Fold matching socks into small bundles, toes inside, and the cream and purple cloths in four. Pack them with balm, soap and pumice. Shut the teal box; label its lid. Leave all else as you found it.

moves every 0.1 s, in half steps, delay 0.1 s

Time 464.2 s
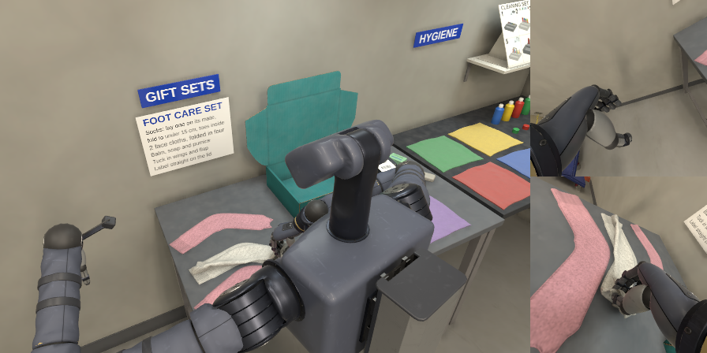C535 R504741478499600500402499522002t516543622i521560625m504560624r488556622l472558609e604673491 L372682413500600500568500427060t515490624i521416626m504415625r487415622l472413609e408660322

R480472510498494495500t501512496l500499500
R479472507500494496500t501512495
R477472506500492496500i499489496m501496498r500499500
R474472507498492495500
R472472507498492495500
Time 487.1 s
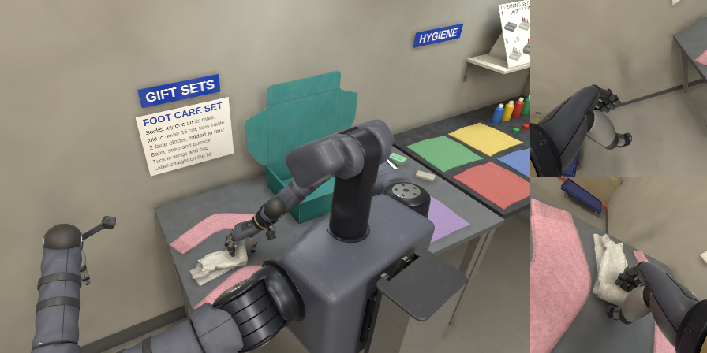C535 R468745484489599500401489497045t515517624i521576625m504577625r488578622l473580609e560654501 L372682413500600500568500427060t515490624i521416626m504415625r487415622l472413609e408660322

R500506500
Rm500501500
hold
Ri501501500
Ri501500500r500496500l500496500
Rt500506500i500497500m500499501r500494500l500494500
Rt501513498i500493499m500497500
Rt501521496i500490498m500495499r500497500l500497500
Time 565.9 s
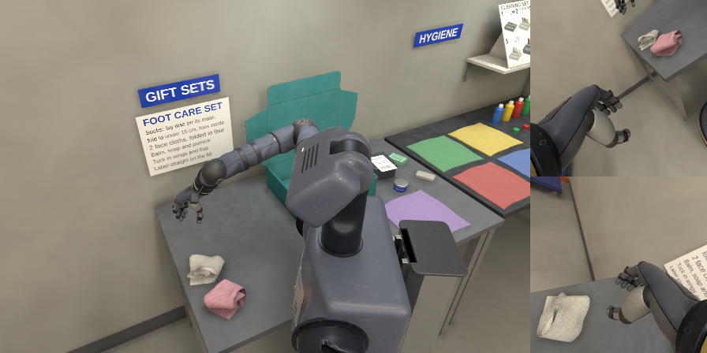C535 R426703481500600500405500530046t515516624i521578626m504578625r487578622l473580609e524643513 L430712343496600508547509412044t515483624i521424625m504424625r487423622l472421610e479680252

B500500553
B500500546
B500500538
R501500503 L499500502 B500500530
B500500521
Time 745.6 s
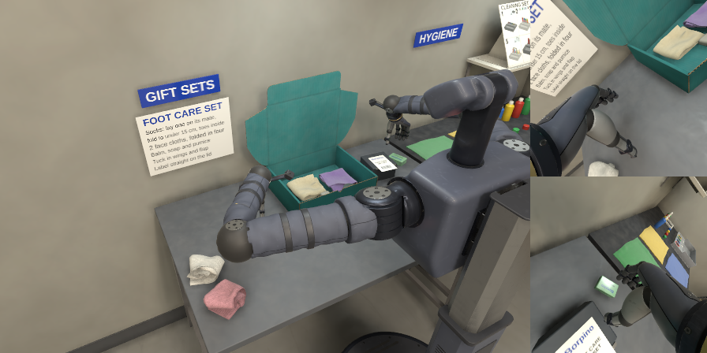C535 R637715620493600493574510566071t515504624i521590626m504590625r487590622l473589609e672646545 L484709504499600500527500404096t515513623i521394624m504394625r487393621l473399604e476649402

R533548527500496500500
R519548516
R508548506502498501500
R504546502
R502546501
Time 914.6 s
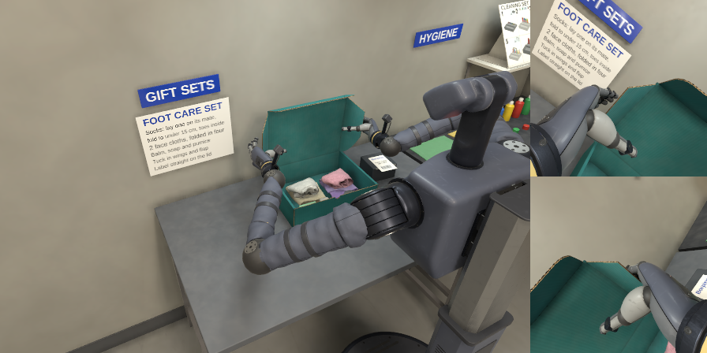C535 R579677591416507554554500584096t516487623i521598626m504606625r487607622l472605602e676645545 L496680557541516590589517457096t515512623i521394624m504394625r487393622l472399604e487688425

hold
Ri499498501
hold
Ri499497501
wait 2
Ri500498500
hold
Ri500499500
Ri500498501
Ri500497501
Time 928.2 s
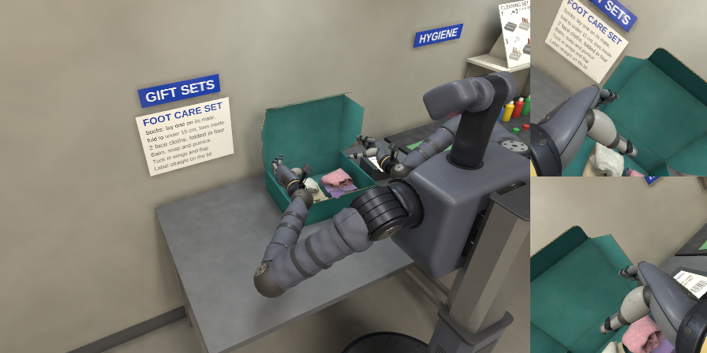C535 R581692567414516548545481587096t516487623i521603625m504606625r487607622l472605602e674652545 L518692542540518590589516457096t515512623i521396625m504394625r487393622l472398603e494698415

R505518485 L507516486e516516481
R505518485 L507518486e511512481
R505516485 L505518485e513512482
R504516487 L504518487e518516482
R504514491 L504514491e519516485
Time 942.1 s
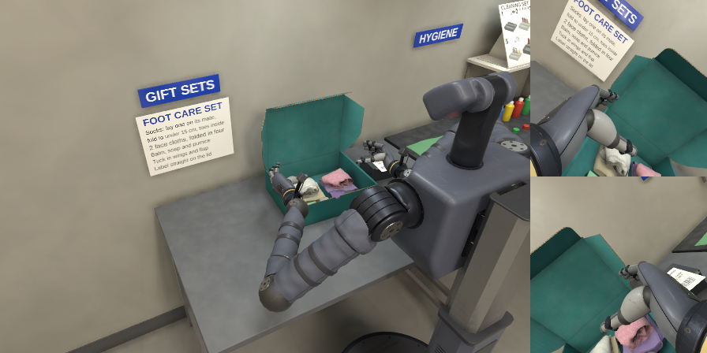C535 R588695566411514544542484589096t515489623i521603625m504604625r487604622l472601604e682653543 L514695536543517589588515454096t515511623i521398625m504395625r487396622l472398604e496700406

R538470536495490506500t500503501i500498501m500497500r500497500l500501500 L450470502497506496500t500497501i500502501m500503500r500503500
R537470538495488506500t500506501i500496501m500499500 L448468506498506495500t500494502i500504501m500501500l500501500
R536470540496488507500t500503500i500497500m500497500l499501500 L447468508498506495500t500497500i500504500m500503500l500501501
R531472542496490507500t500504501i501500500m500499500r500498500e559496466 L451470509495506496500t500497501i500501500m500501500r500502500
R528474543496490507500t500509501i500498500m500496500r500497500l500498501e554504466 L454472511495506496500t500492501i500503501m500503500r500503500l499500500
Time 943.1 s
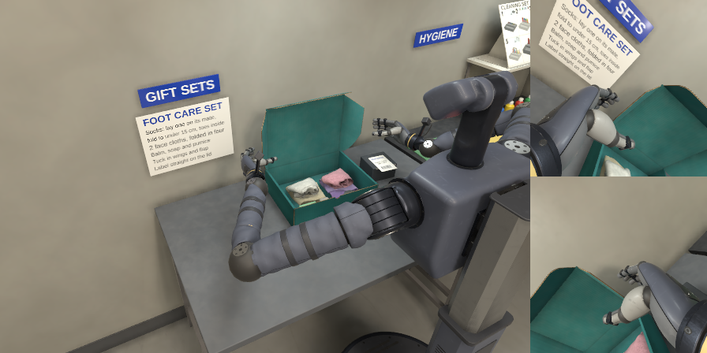C535 R604680587403504525525497597081t515501626i521597626m504598626r487597622l472597606e710645529 L489679541555517581582504443083t515501625i521403626m504402625r487403622l472402606e479672409

R503484535496490507500t500501499i500498499m500495500r500496500l500498501 L478482527497506496500t500498499i500504500m500505500r500504500l500504502
R498484537498490504500t500501499i500498499l500498501 L482482533496508500500t500500499
R491484540498490499500i500496500m500495500r500496500l500496502 L482482538494510504500t500502499i500501499m500505500r500504500l500502501
R489484546499490497500t500503500i500495500m500496500r500497500 L479484543496510505500t500498500i500503500m500504500r500503500
R488486548501490498500t500504500i500498500m500499500r500495500l500496501 L477484547495510506500t500496500i500504500m500505500r500504500l500504501
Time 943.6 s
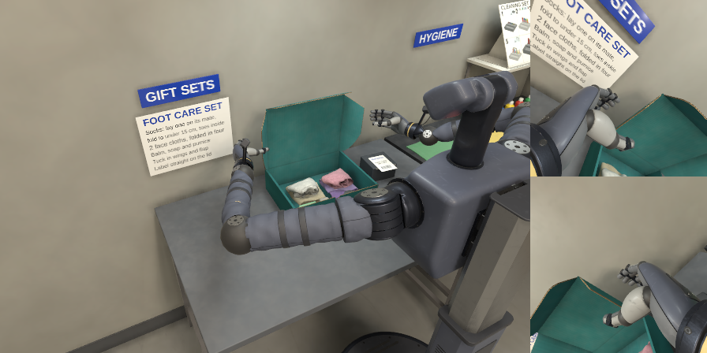C535 R604675597401500515515500599077t515501624i521594625m504592625r488593622l472594607e709644529 L483674550562519576578500437078t515500625i521407626m504408625r487408622l473407608e475657419

R485488548501490498500t500511501i500495501m500498500 L477486547493510505500i500505500r500503500
R485488548500490496500t500505500i500495500m500495500r500496500l500496501 L477484547493510505500t500497500i500504500m500504500r500504500l500503501
R484486546500490496500i500496500r500497500e468498520 L478488545495510506500t500497500i500504500m500503500r500503500
R485488544499490497500t500501499i500498499m500495500r500496500l500496500e465492521 L481488540495508506500t500497500i500504500m500504500r500505500l500504500
R488490539499490497500i500496500m500496500 L484492532493508505500t500497500i500504500m500503500
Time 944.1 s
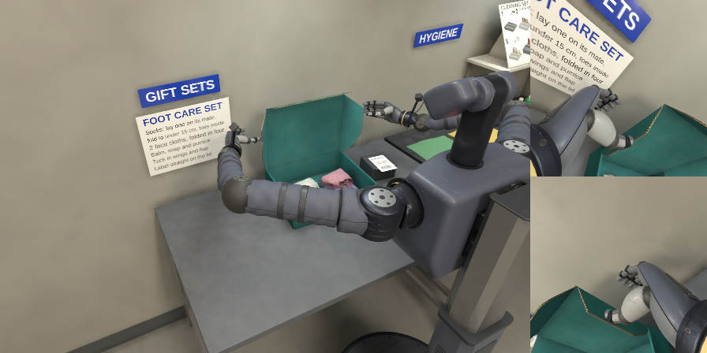C535 R600671610400503505505500600063t515509625i521587626m504587625r488587622l473588609e702645534 L477670562568526568571501429067t515495625i521413626m504414625r487413622l473411609e477641437

R490490531499490497500t500504500i500497500m500499500r500497500l500498500 L489490528494510504500t500497500i500503500m500503500
R489492519501490498500t500501500i500497500m500498500 L497490521496510505500t500497500i500502500
R486494511501488498500t500507500i500497500m500498500 L506492516496510507500t500497500
R480496504499488497500t499500500i500499500m500499500 L513496515496510507500t500499500
R476494499500488496500 L519496516496508505500t500493500i500505500m500502500
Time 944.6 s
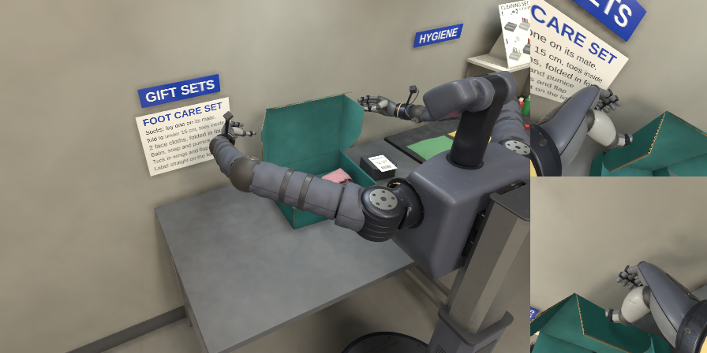C535 R596669617400506494494500600055t516512624i521583625m504583625r488583622l473585609e693640539 L475668569573533560564501423059t515491625i521417626m504418625r487417622l473415609e481635449

R477496498500490496500 L520496514496506503500t500498500i500501500m500501500
R479498497501492498500t500498500 L519496511498506504500t500490499i500505499m500503499
R485498495500494500500 L516498508498506504500t500502500i500498500m500499500
R489498495500496500500 L513498506
hold
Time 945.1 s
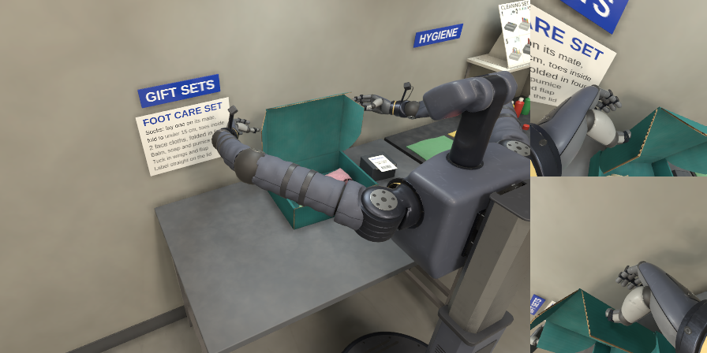C535 R590669616401508485485500599056t515511624i521582625m504583625r488583622l473585609e686637541 L480668572576537554558501419048t515484624i521421625m504420625r487417622l473415609e484633454

R498500499e503506499
hold
hold
hold
hold
R499498497500498500500 L503500499500502500500
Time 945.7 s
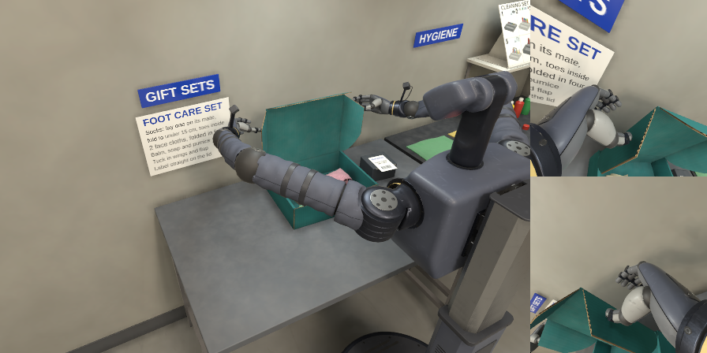C535 R589669616402508484484500599056t515511624i521582625m504583625r488583622l473585609e686638541 L481668573576537554558501418056t515489625i521418626m504418625r487417622l473415609e484633454

R497500496 L504500500
R495500497501498498500 L506500501500502500500
R493500496501496498500 L506500501500504500500
R494498495 L508500502
R494500495500496500500e500506500 L509500500500504500500
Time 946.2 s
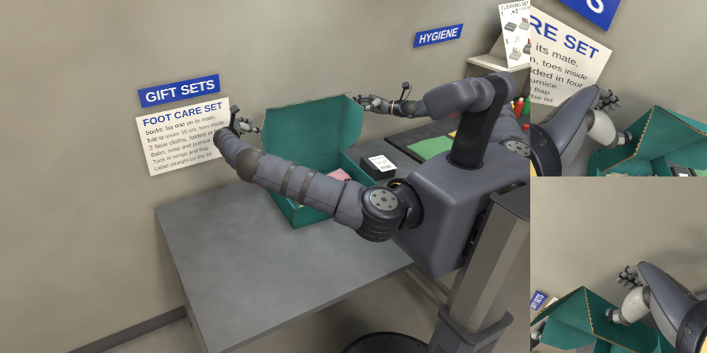C535 R588669615402509482482500598056t515511624i521582625m504583625r488583622l473585609e685637542 L482668573577537552556501417056t515489625i521418626m504418625r487417622l473415609e485633455

R492498494501494498500e497504501 L512500499500506500500
R492498494501494498500e497504501 L513500502502506501500
R490498493503494499500e496500500 L513500502502506501500t500500499
R489500490503494499500 L513500500500506500500
R489500490500494500500 L513500500499504502500
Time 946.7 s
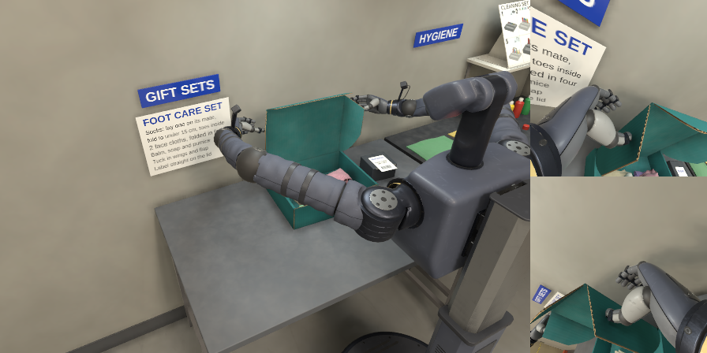C535 R586668613403510477477499597056t515511624i521582625m504583625r488583622l473585609e684638542 L485668573579537549552501414055t515489625i521418626m504418625r487417622l473415609e485634456

R488500492501494498500 L513500502502506501500
R488498492501494498500 L514500503502506501500
R488498492503494499500 L514500503500506500500
R488500492503494499500 L513500502500506500500
R488500492501494498500 L513502500500506500500t501501501
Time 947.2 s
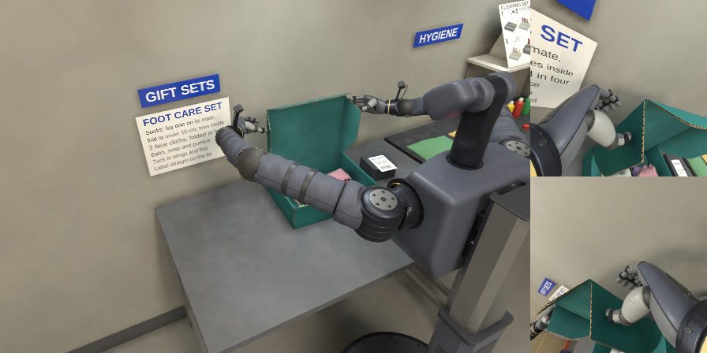C535 R583668610405512472471498596056t515511624i521582625m504583625r488583622l473585609e682637543 L489668573582537544547502412055t514488624i521418626m504418625r487417622l473415609e486634457

R488498492501494498500 L513500502502506501500
R490498493503494499500 L513500502502508501500
R490500493503494499500 L513502502502508501500
R488500492501494498500 L514500503503508499500
R488500492501492498500t501501500 L513500504501510498500
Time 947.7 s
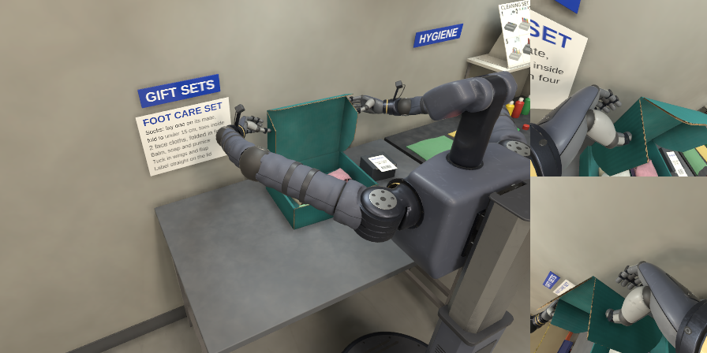C535 R581668608407513466465497594057t514511624i521582625m504583625r488583622l473585609e679636544 L492668573584538539540503409055t515488625i521418626m504418625r487417622l473415609e487636460

R488500492503492499500 L512500503500510500500t501501500
R490500493503494499500 L513500502502508501500
R490500493503494499500t502500501 L513500500503508499500
R493498492503494499500 L510500498503508499500
R493500492503494499500 L510500498504508500500
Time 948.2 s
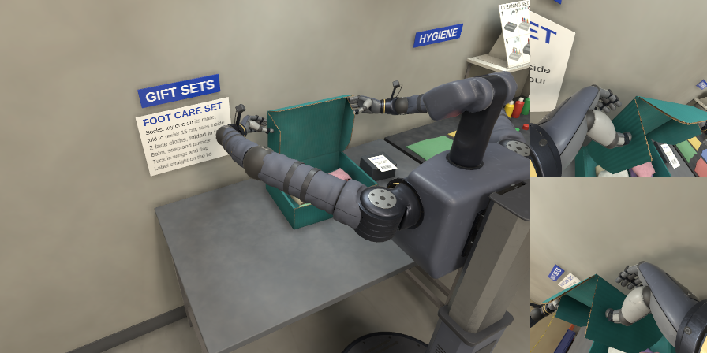C535 R578669606410515460459495591056t515511624i521582625m504583625r488583622l473585609e675636544 L495668574588537531532504405055t514489624i521418626m504418625r487417622l473415609e489638464

R494500490506496501500 L511502496505506503500t502501500
R495500487508496502500 L510502494505504503500
R498500486506496501500t501501500 L509502491506504501500
R498500486506496501500t501501499 L512502490506504501500
R498500486506496501500 L512502490506504501500
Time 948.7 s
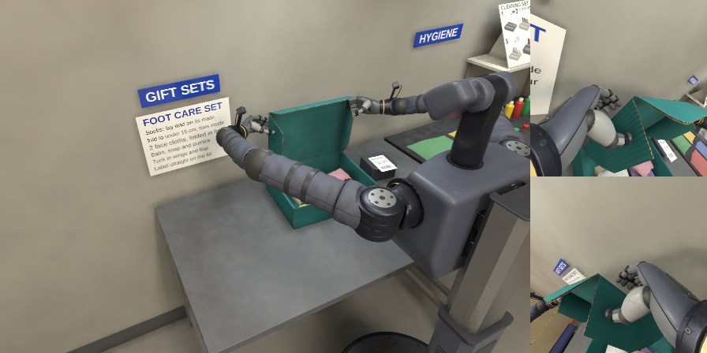C535 R577669603412517456454491588056t515511625i521582625m504583625r488583622l473585609e674636545 L497669572589536528526509404056t515489624i521418626m504418625r487417622l473415609e489640464

R499502484506496501500 L510502489505504503500
R501502485506496501500 L508502488505504503500t502500500
R503502486506498501500 L508502488
R502500487504498502500t500499500 L507502490504502500500t502499500
R501500489504498502500 L506502492t501499500
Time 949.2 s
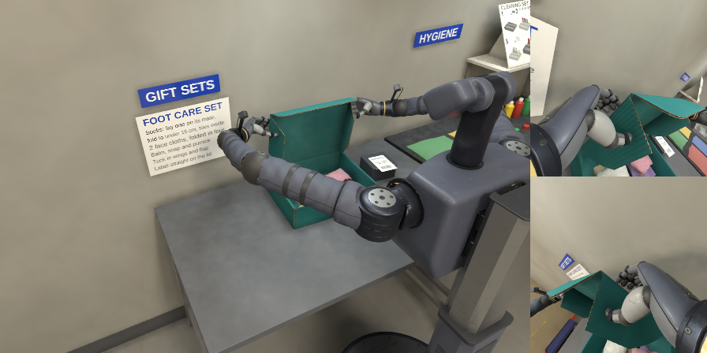C535 R577670600414519454451486586055t516512624i521582625m504583625r488583622l473585609e676637544 L500669570589537526522514404056t515490624i521418626m504418625r487417622l473415609e487640461

R502502492 L503502495502502501500
L502502496502502501500
R501500498500500500500t500499501 L504500497
hold
hold
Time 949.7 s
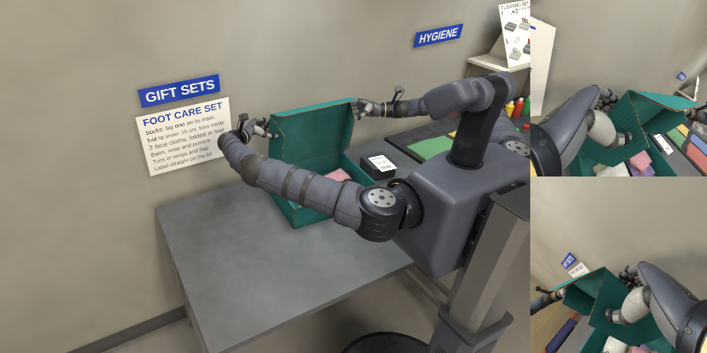C535 R578670598414520453450483585056t515511624i521582625m504583625r488583622l473585609e677637544 L500670568590536525520517404056t516489624i521418626m504418625r487417622l473415609e487641460

R499500497
Lt500499500
R500500496502500501500 L504500497502500501500
R501500494504500502500 L504502495
R503502490504500502500 L504504491504500502500i501500500
R503504488505500503500 L505504489505498503500
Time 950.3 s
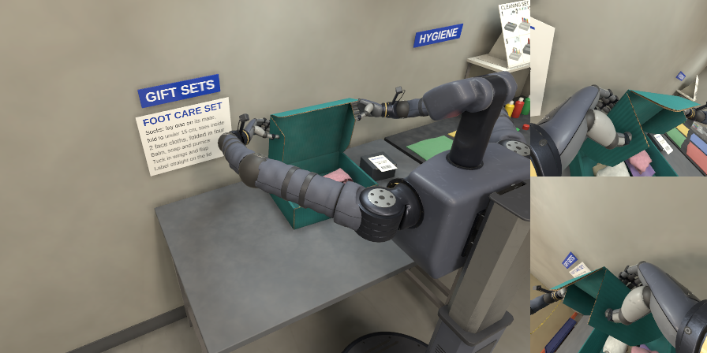C535 R578670597414520453449482584056t515511625i521582625m504583625r488583622l473585609e678637544 L501670567590537525520518404056t515489624i521418626m504418625r487417622l473415609e486641459

R504504487507500504500 L506504487508498502500
R503506484508502502500t500500499 L506504487508500502500
R504506482508502502500 L507506486507500504500t500500501
R505508480509500504500t499500499 L509506482509500504500
R508510479511500505500 L510508480512500503500i499501500
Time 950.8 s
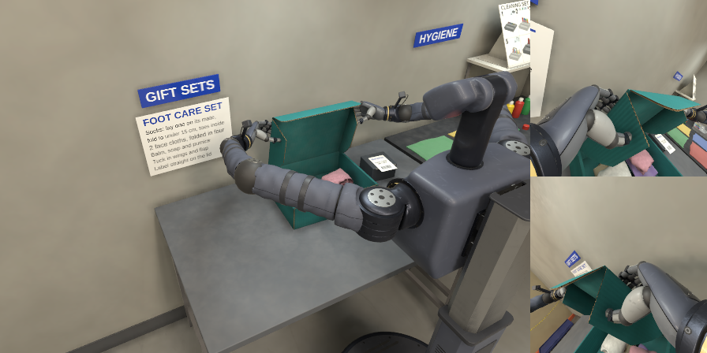C535 R580672593413521455450474583057t515511624i521583625m504583625r488583622l473585609e682639543 L502671563588537528520525405056t515489625i522417626m504418625r487417622l473415609e483642454

R508510479511500505500i500499500 L510510480512498503500
R508510479511500505500 L510510480512498503500
R506510478512500503500t500501501 L510510480512500503500t501496500i500503500m500502500r500506500l500506500
R506510478512500503500 L510512480512500503500t501488498i500507499m500504499
R507512481511500505500i500498500m500499500 L509512482511500505500t502480497i500511499m500506499
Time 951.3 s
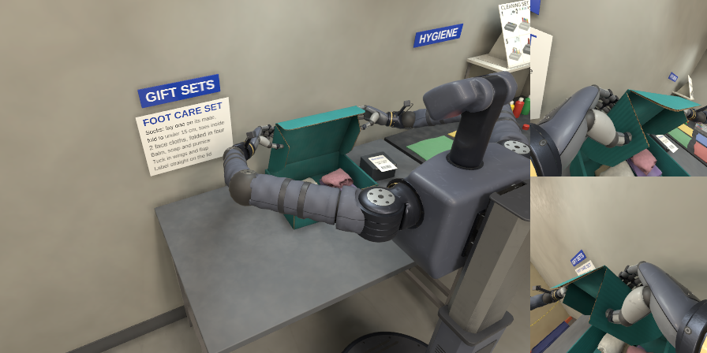C535 R582674588412522457452463580057t515511624i521583625m504583625r488583622l473585609e688643541 L505674558587537533519536409055t515488625i521418626m504418625r487420622l473418609e480645447

R505512480511500505500 L507512481511500505500t501485498i500508499m500504499
R507512481511500505500 L508512479512500503500t501491499i500509500m500506500r500505500l500505500
R507512481511500505500t500502500 L508514479512500503500t501497500m500506500r500508500l500507500
R507512481512502503500 L508514479512500503500t501500500i500506500m500505500
R507514481512502503500i500501500 L509514482512500503500t501502500i500504499m500503500r500502499
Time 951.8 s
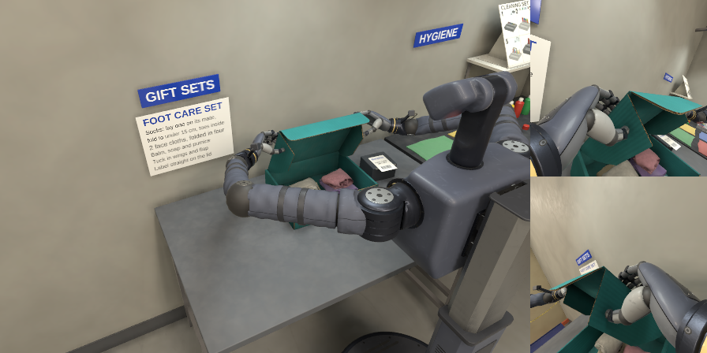C535 R584678583411523460453453575057t515510625i521582625m504582625r488583622l473585609e692648540 L507677553585537537517547414038t515477624i521424626m504425625r487426622l473426609e478650441

R504514482511500505500t500503500i500501500 L509514482509500504500t501502500i500502499m500501500r500502499
R504514482511498505500 L507516481509500504500t500502500i500501500
R505514485511500505500 L507518481512500503500t501502500r500501500
R505514485511500505500t501503500 L508518484512500503500t500502500
R506514483512500503500e500508500 L508518484512500503500t501502501i500501500
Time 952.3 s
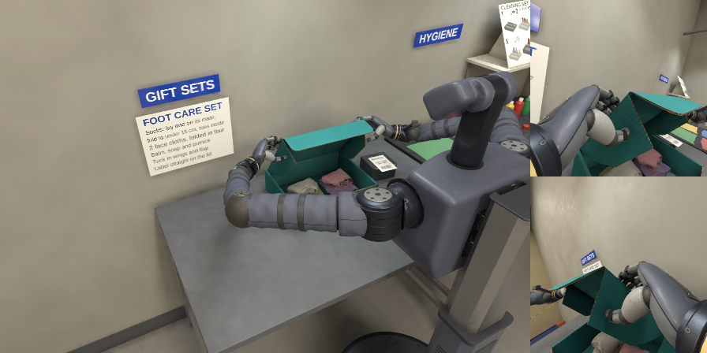C535 R586682578410523462456443569057t515510625i521582625m504582625r488583622l473585609e695652538 L508681548584537541515557419041t515481624i521424626m504425625r487427622l473427609e477655436

R505516485512500503500t501504500 L508518484510500503500
R505516485511498505500 L508520484510500503500
R505518485511498505500 L508520484511500505500t501501500r500501500
R504516487512500503500 L508520484511500505500
R504516487512500503500 L507520486512500503500
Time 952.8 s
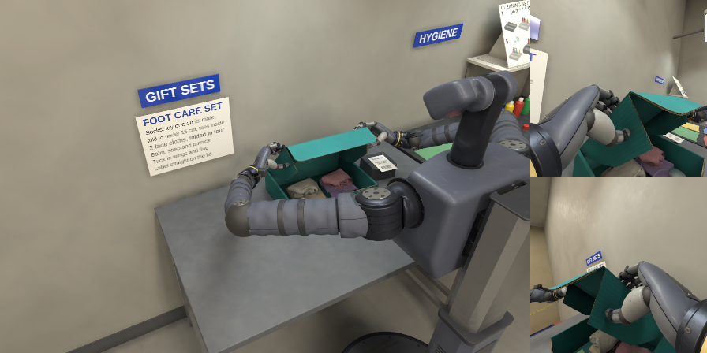C535 R587687574410524464458434562056t515511625i521582625m504582625r488583622l473585609e695655537 L510686544582536545512566426043t514482624i521424626m504425625r487427622l473427609e477659432

R504516487512500503500t500503499 L507520486512500503500i499500500
R504518487512498503500 L507522486509500504500
R504518487512498503500 L506522487509502504500
R503518488511498501500 L505520489508502506500
R504516491509496500500 L505518489508502506500
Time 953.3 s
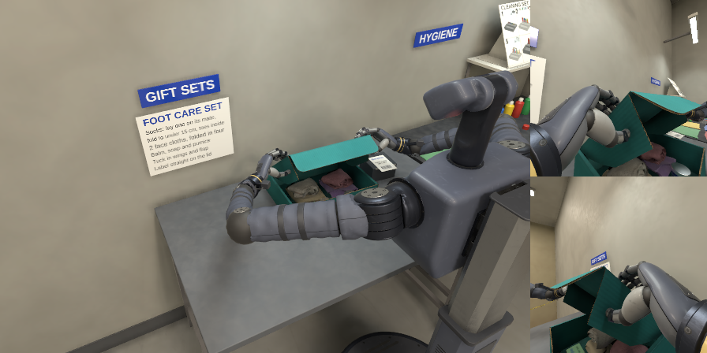C535 R589692570410526466459426554055t515512624i521582625m504582625r488583622l473585609e696658537 L512691540581535548508574433044t515483624i521424626m504425625r487427622l473427609e478664430

R504514493508498502500 L504518491508502506500
R502514492508498502500t500502501 L504516493506502505500
R502512492508498502500 L503514495505502504500
R503508495506498501500 L503512495504502502500
R501506498504500500500t500501500 L502510496504502502500
